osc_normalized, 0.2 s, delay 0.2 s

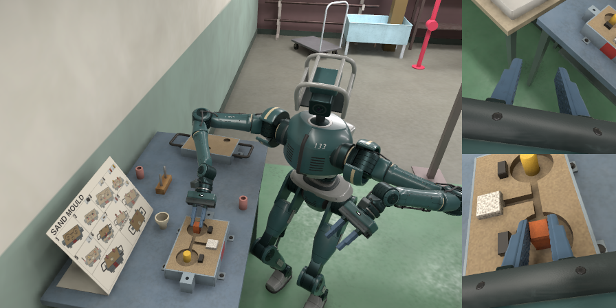R 584 -172 77, 71 41 -57, 50 -87 1, 23. L 464 313 236, 76 -32 -57, -39 -92 0, 42. Base. Camera 1255 572 1067, -63 -54 -56, -65 76 1

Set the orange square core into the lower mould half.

[0.001, 0.001, -0.024, 0.000, 0.000, 0.000, 0.79, 0.000, 0.000, 0.000, 0.000, 0.000, 0.000, 0.23, 0.000, 0.000, 0.000]
